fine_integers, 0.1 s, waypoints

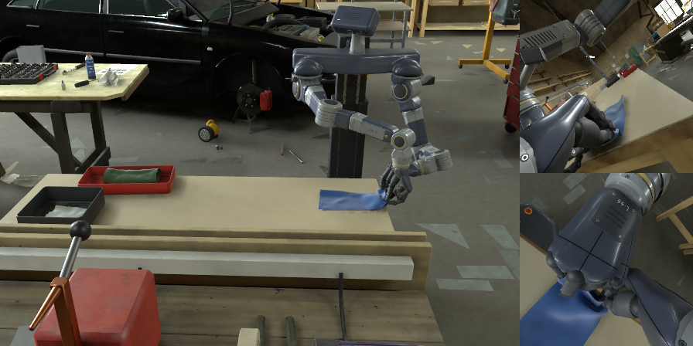R 535 82 857, 6 -60 -80, 0 80 -60, 0, tips 11 51 123, 24 52 126, 6 63 124, -11 43 56, -22 42 51. L 446 82 863, 11 -58 -80, -14 79 -59, 0, tips 12 -40 125, 23 -46 124, 4 -50 127, -10 -43 56, -22 -42 50. Base. Camera 2217 -292 1744, -90 -5 -43, -5 100 -1
53549,8171,85674,-375,29247,-9716,0,1142,5064,12271,2352,5214,12628,551,6277,12356,-1052,4329,5632,-2158,4185,5108,44551,8199,86334,-2511,29194,-9601,0,1209,-4012,12513,2334,-4609,12427,365,-4954,12678,-998,-4291,5590,-2210,-4235,5048,0,0,0

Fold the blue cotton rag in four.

53628,8003,86032,-266,29460,-9291,0,1768,7365,11109,1918,3448,11878,583,5463,12055,-981,4264,5687,-2105,4185,5095,44513,8089,86621,-2576,29393,-9325,0,1685,-6438,11520,2024,-3801,12060,488,-3666,11890,-1026,-4232,5631,-2149,-4189,5066,11,46,-1
